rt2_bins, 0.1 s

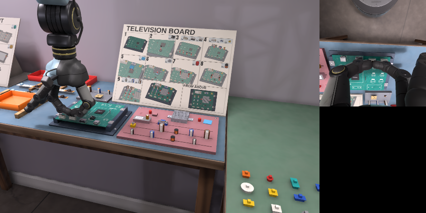R 570 -66 35, 0 4 -100, 8 100 4, 0, tips 0 -12 158, 30 124 158, 0 8 161, -30 125 157. Camera -27 -426 379, 89 14 -43, 16 -99 2

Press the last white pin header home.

0 127 128 126 128 128 128 255 128 128 128 128 126 129 128 128 128 128 126 129
